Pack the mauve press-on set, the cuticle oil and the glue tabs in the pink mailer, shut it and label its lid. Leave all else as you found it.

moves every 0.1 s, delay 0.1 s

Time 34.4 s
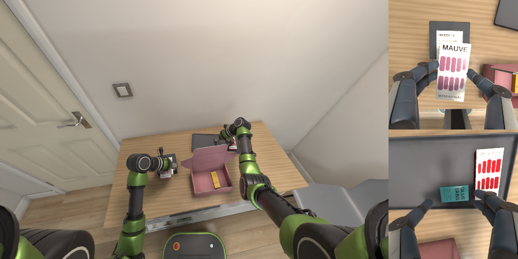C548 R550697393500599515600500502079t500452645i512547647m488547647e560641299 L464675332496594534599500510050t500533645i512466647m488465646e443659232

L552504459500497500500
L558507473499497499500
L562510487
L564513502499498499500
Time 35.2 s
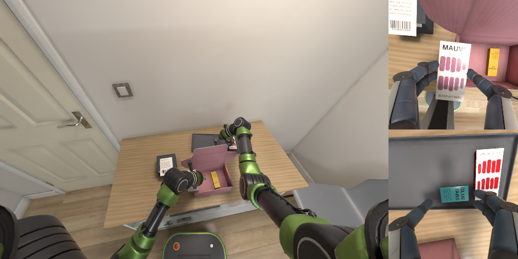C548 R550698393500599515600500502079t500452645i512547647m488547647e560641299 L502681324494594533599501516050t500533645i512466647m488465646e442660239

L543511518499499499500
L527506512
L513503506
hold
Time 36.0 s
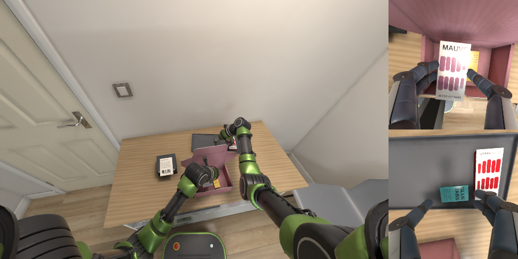C548 R550698393500599515600500502079t500452645i512547647m488547647e560641299 L516685330494595532599500517050t500533645i512466647m488465646e448660247

R499520500 L500541503
R499519500 L499545504
R499515500 L499542503
R499511500 L499535502
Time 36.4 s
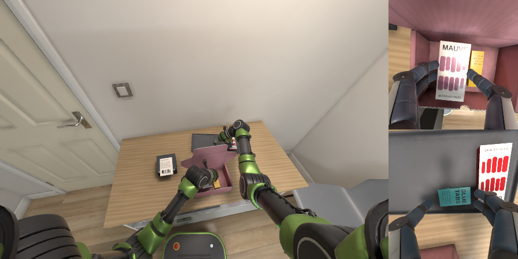C548 R550704393500599515600500502079t500452645i512547647m488547647e560641299 L516698331494595531599500517050t500533645i512466647m488465646e447660246

R497507499 L499526501
R496505499 L499519501
R493503499 L499511500
R492501499
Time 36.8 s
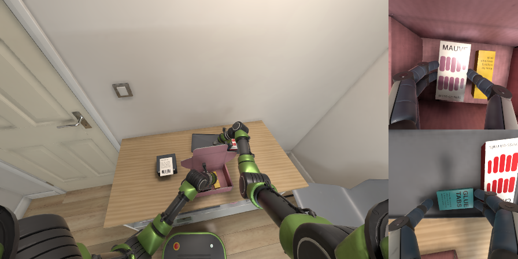C548 R549707393500599515600500502079t500452645i512547647m488547647e559641300 L516707332494595532599500517050t500533645i512466647m488465646e446660245

R493500499
L499500499
R500502499
R502504499
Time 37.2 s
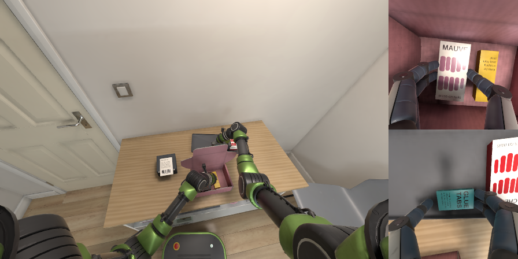C548 R547707393500599515600500501079t500452645i512547647m488547647e559641299 L516708332494595532599500517050t500533645i512466647m488465646e446660245

hold
R501502499
Rm500501500
hold
hold
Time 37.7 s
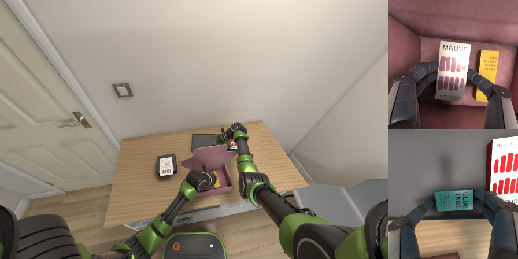C548 R548708394500599515600499501078t500452645i512547647m488547646e559640300 L516708332494595532599500517050t500533645i512466647m488465646e446660245

hold
Rm500502500
L501500500
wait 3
Rt500504500i500496500m500496501 Lt500491498i500511498m500506499
Rt500505500i500495500m500494501 Lt500497500i500504500m500502500
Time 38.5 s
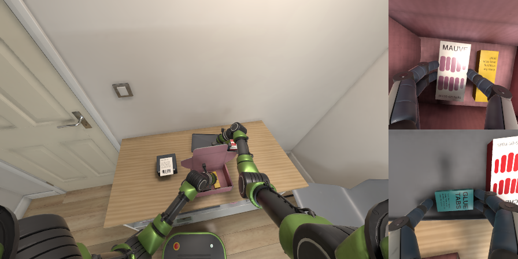C548 R548708394500599515600499501077t500452645i512547647m488547646e559640300 L516708332494595532599500517050t500533645i512466647m488465646e447660246

Rt500505500i500495500 Lt500501500i500499500m500499500
Rt500505500i500495500m500495500 Lt500502500i500498500m500498500
Rt500505500i500495500m500495500 Lt500503500i500497500m500496500
Rt500501500i500499500m500495500 Lt500503500i500496500m500495500
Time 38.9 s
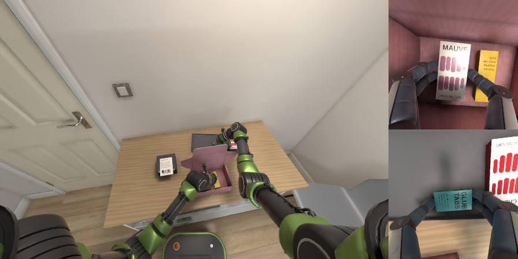C548 R548708394500599515600499501069t500458646i512542647m488545646e559640300 L516708332494595532599500517055t500535645i512464647m488464646e446660246

Rt500499500m500495500 Lt500503500i500497500
Rm500495500 Lm500496500
Rm500495500 Lt500501500
Rm500495501
Rm500495501 Lm500498501
hold
Rt500505500i500496500m500496500
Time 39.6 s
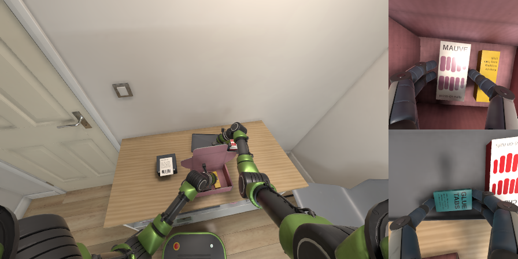C548 R548708394500599515600499502069t500457646i512543647m488543647e559640300 L516708332494595532599500517061t500538645i512461647m488460646e446660246

Rt500510499i500492499m500492499 Lm500498500
Rt500514498i500489499m500488499
hold
Rt500514498i500487499m500487499 L500498499
L500491498
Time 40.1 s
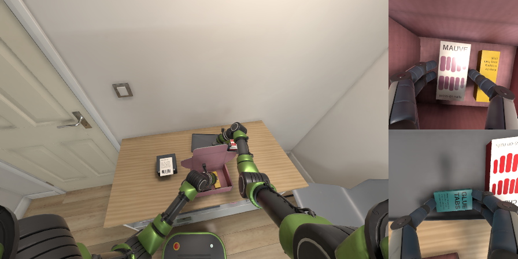C548 R548708394500599515600499502064t500460645i512542647m488542646e559640300 L516708332494595532599500517061t500538645i512461647m488459646e446660246

R499500498 L500480497t500501500m500499500
R499493498 L500467496t500502500m500503500
R500484498 L500458495
R502470497501500501500 L497449495501500500500
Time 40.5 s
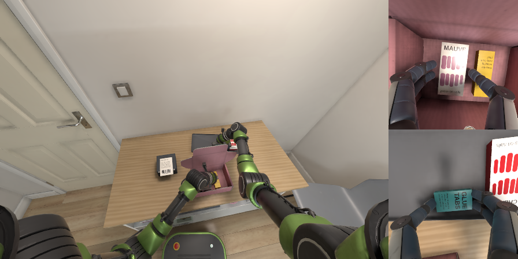C548 R548707393500599515600500502064t500460645i512541647m488541646e559641299 L517701331495595532599500517062t500539645i512461647m488459646e447660245

R506459494502500501500 L491447495502501500500
R517456484506499500500 L474456497503503499500
R530459475510498500500 L456470499504506498500
R540463468513498500500 L443482501504508498500
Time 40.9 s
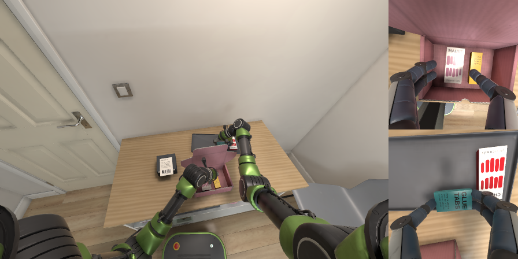C548 R551695391499598519600500502064t500460645i512541647m488541646e560645292 L512685330496594534599499515062t500540645i512461647m488461646e444660243

R545465465514498501500 L438488502504509498500
R548467463515498501500 L437491503504509498500
R548468463515498501500 L436493502504508497500
R548469463515497501500 L436494501504508497500
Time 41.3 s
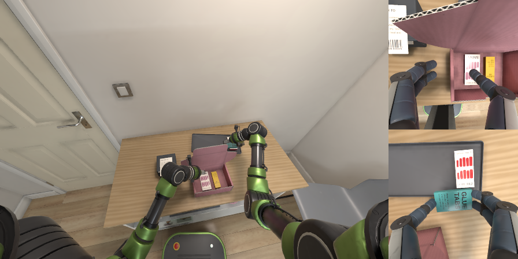C548 R566683380498594535600501504064t500460645i512541647m488541646e564652278 L492681332503592538600495505062t500540645i512461647m488461646e441660234

R546471461514497500500 L438495500503508498500
R536478454513497500500 L445496499503507498500
R523487446510498500500 L456497499502506499500
R503499441506498500500 L472498499
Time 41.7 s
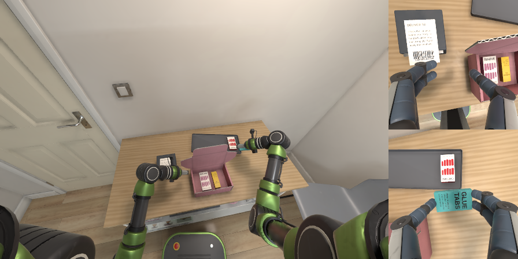C548 R580675367496587550600500508064t500460645i512541647m488541646e565657265 L472679332510591541600491495062t500540645i512461647m488461646e443659229

R485508442502498500500 L485499499501502500500
R467513449497497499500
R454513458493497499500
R445511467490497499500
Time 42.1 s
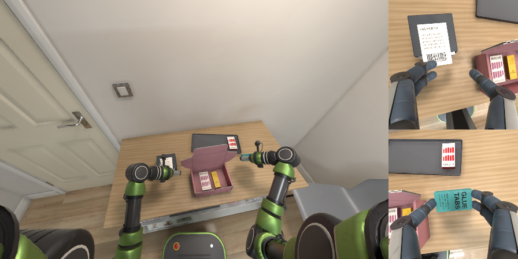C548 R573677348495586550599500511064t500460645i512541647m488541646e557660249 L467679333511590542599491493062t500540645i512461647m488461646e444659229

R440510473488498499500 L500500500
R438509477487498498500
R437508479487497498500
R437508479487497499500
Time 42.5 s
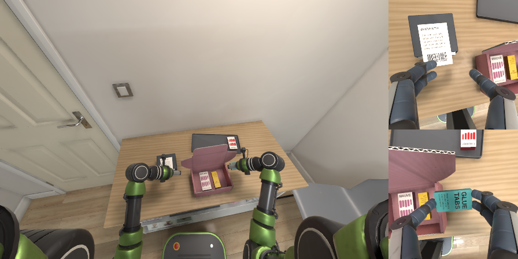C548 R555680340496592539599499513064t500460645i512541647m488541646e554660243 L467679333511590542599491493062t500540645i512461647m488461646e444659229

R437508479488497499500
R437508479488498499500
R438508480488498499500
R445507482489498499500
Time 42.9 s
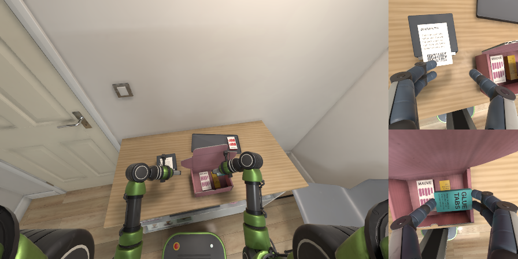C548 R534684334497597526599499516064t500460645i512541647m488541646e554660242 L467679333511590542599491493062t500540645i512461647m488461646e444659229

R456505485491498500500
R472503490494499500500
R486501495
hold
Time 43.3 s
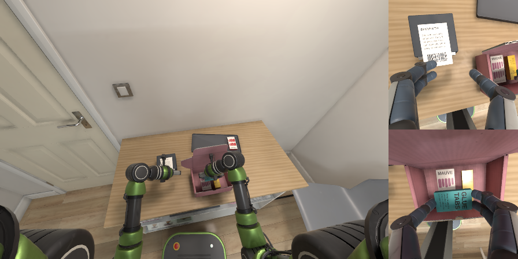C548 R521685329498599516598499517064t500460645i512541647m488541646e554660244 L468679333511590542599491493062t500540645i512461647m488461646e444659229

hold
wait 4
R501500499
hold
hold
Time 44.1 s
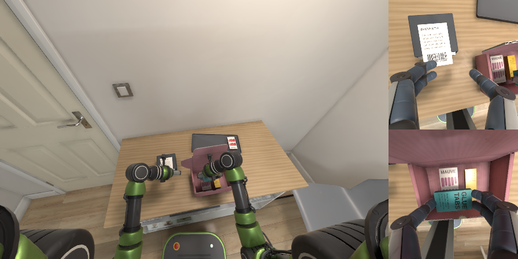C548 R520685329497599516598500517064t500460645i512541647m488541646e554660244 L467679333511590542599491493062t500540645i512461647m488461646e444659229

hold
R500511500
R499523501
R499534501
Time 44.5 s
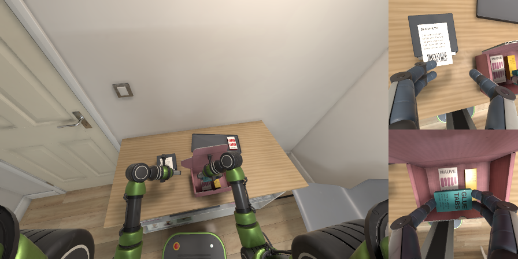C548 R520689329497599515599500517064t500460645i512541647m488541646e554660243 L467679333511590542599491493062t500540645i512461647m488461646e444659229

R499538502
R500534502
R500526502
R500519501
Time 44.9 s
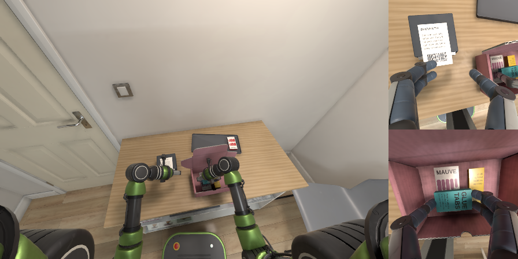C548 R520700330497599515598500517064t500460645i512541647m488541646e555660241 L467679333511590542599491493062t500540645i512461647m488461646e444659229

R500514501
R500509500
hold
R500501499
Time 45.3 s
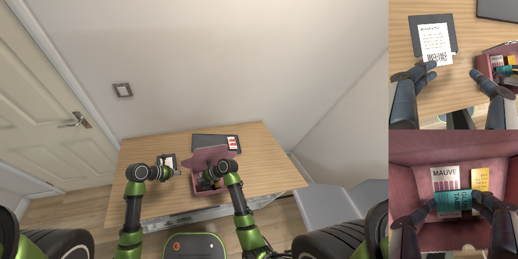C548 R520704331497599516599500517064t500460645i512541647m488541646e555660241 L467679333511590542599491493062t500540645i512461647m488461646e444659229

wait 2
Rt500507500i500494500m500494500
Rt500499500i500499500m500499500
Rt500499500i500501500m500501500
Rt500498500i500503500m500503500
R500500499t500498500i500504500m500504500
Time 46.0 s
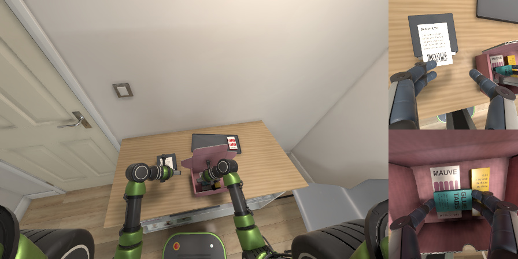C548 R520704331498599516598500517068t500457645i512543647m488542646e555660241 L467679333511590542599491493062t500540645i512461647m488461646e444659229

Rt500495500i500505500m500506500
Ri500503500m500506500
Ri500501500
Rm500504501
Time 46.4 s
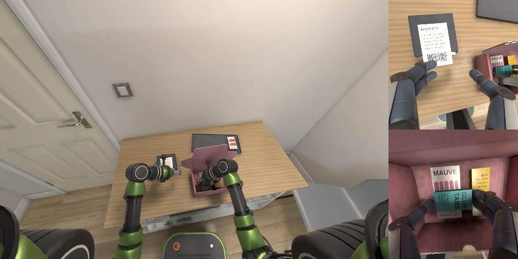C548 R520704331498599516598500517078t500452645i512546647m488548647e555660241 L468679333511590542599491493062t500540645i512461647m488461646e444659229

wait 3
Rm500501500
hold
hold
Rm500500499 L500498499
R500496499m500499500e500496500 L500495499e500496501
R500490499e500489500 L500489499e500490501
R500481499m500498500e500482500 L500482499e500482500
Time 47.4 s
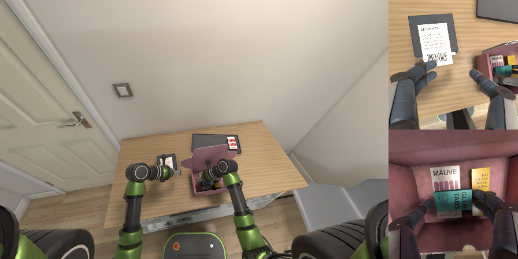C548 R520704331498599515598500517078t500452645i512546647m488548646e555659241 L467679333511590542599491493062t500540645i512461647m488461646e444659229

R500475499e500477500 L500475499e500477501
R500469499e500474501 L500469499e500475503
R500468499e500473501 L500467499e500474503
R500469499e500473501 L500469499e500473502
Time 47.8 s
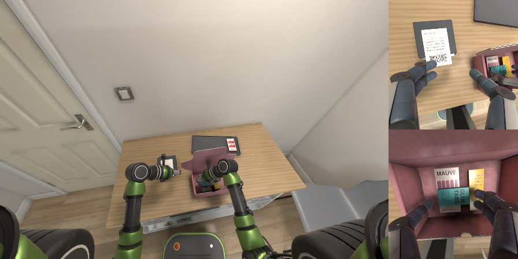C548 R520703331497599516598500517077t500452645i512546647m488547646e555659241 L467678333511590542599491493062t500540645i512461647m488461646e444658230

R500471500e500473501 L500472499e500473501
R500472500e500473501 L501473499e500473501
R500473499e500473500 L501474499e500473500
R500473499e500473500 L500473499e500473500
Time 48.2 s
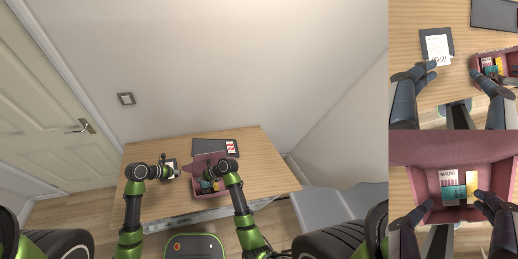C548 R520702331497599516598500517077t500452645i512546647m488547646e555659241 L467677333511590542599491493062t500540645i512461647m488461646e444658230

R500473499e500473500 L500473499e500473501
R500473499e500473500 L500472499e500473501
R500473499e500473500 L500472499e500473501
R500473499e500473500 L500473499e500473500
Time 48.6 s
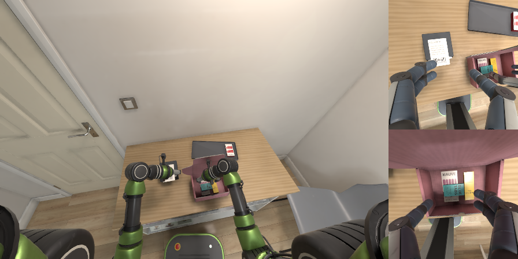C548 R520702331497599516598500517077t500452645i512546647m488547646e555659241 L468677333511590542599491493062t500540645i512461647m488461646e444658230

R500473499e500473500 L500473499e500473500
R500473499e500473500 L500474499e500473500
R500473499e500473500 L500474499e500473500
R500473499e500473500 L500474499e500473500
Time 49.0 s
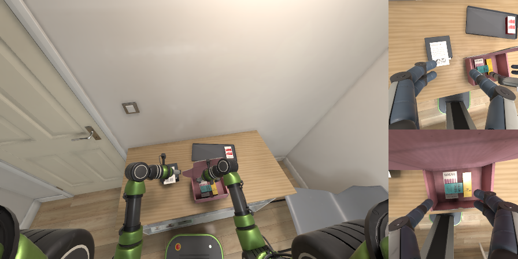C548 R520702331497599516598500517077t500452645i512546647m488547646e555659241 L467678333511590542599491493062t500540645i512461647m488461646e444658230

R501476499e500473500 L500475499e500473499
R501481499e500475499 L500480498e500474498
R500488499e500483500 L500487498e500482498
R500494499
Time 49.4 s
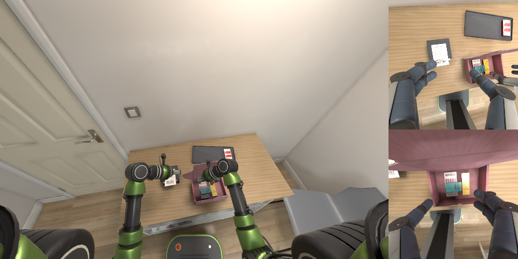C548 R520704331497599516599500517077t500452645i512546647m488547646e555659241 L467679333511590542599491493062t500540645i512461647m488461646e444658229

hold
hold
hold
B498496502
B494487507
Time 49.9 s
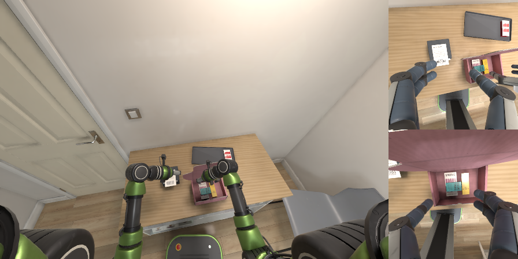C548 R520704331497599516598500517077t500452645i512546647m488547646e555660241 L467679333511590542599491493062t500540645i512461647m488461646e445659229

L502499498 B488474514
B482462520
B478453524
B476447527
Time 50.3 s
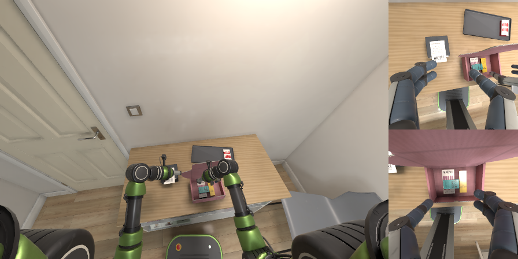C548 R522704330498599515598499517077t500452645i512546647m488547646e560660238 L469679332512590542599491493062t500540645i512461647m488461646e449659225

B475445528
B476447528
B479452525
B482460521
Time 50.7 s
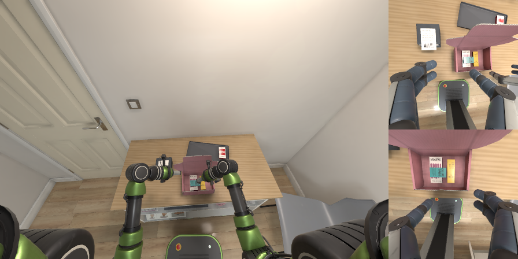C548 R519704331497599516598500517077t500452645i512546647m488547646e556660242 L467679333511590542599491493062t500540645i512461647m488461646e445659229

B487471515
B492484509
hold
hold
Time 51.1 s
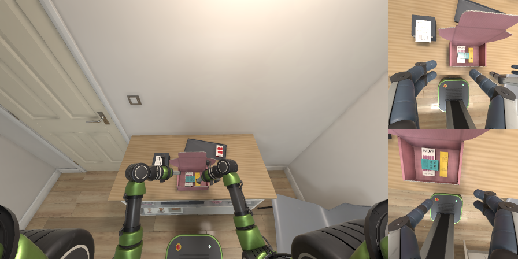C548 R518704331497599516598500517077t500452645i512546647m488547646e552660242 L466679333511590542599492493062t500540645i512461647m488461646e442659230

hold
hold
hold
hold
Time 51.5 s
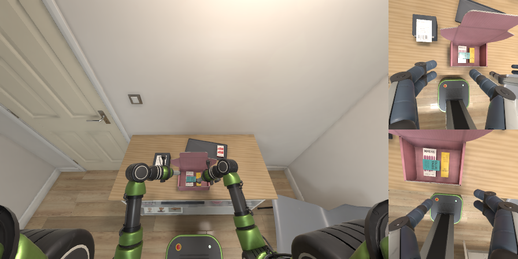C548 R520704330498599515599500517077t500452645i512546647m488547646e556660240 L468679332511590542599491493062t500540645i512461647m488461646e445659229

hold
hold
hold
hold
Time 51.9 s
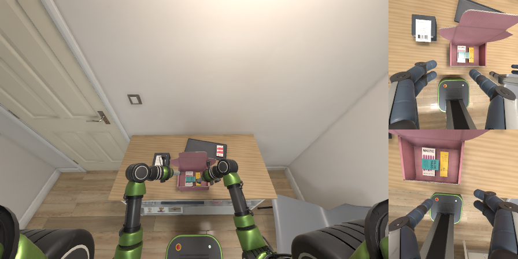C548 R520704331497599516598500517077t500452645i512546647m488547646e554660241 L467679333511590542599491493062t500540645i512461647m488461646e444659229

hold
hold
hold
R504498509501497503500t500508500i500493500m500492500 L500505508499504499500t500495501i500505500m500505501
